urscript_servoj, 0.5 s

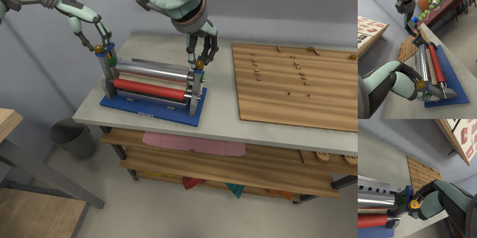R joints 142 35 -107 81 135 -112 154, 593 -48 176, 0 2 -100, 63 -78 -2, 22, tips 10 21 104, 18 55 105, 3 56 105. L joints 100 51 -43 46 146 -118 -18, 665 223 176, -2 -3 -100, -16 99 -2, 21, tips 13 -23 104, 17 -57 106, 3 -56 105. Torso joints 126. Base. Head 0 34. Camera 234 1 402, 62 0 -78, 0 -100 0
servoj([2.4792, 0.6125, -1.8704, 1.4152, 2.3537, -1.9467, 2.6864]) # right
rq_move(186) # right
set_thumb([0.010, 0.021, 0.104]) # right
set_index([0.018, 0.055, 0.105]) # right
set_middle([0.003, 0.056, 0.105]) # right
servoj([1.7465, 0.8950, -0.7454, 0.8084, 2.5530, -2.0621, -0.3068]) # left
rq_move(188) # left
set_thumb([0.013, -0.023, 0.104]) # left
set_index([0.017, -0.057, 0.106]) # left
set_middle([0.003, -0.056, 0.105]) # left
set_torso([0.126])
set_base([0.000, 0.000, 0.0000])
set_head([0.0002, 0.6008])

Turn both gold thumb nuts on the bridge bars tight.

servoj([2.2469, 0.8898, -1.5300, 1.6976, 1.8953, -1.6308, 1.9021]) # right
rq_move(163) # right
set_thumb([0.011, 0.018, 0.105]) # right
set_index([0.018, 0.059, 0.105]) # right
set_middle([0.003, 0.060, 0.105]) # right
servoj([1.6645, 1.1428, -0.8598, 1.3809, 2.0149, -1.5062, 0.4811]) # left
rq_move(161) # left
set_thumb([0.014, -0.019, 0.104]) # left
set_index([0.017, -0.061, 0.106]) # left
set_middle([0.003, -0.059, 0.105]) # left
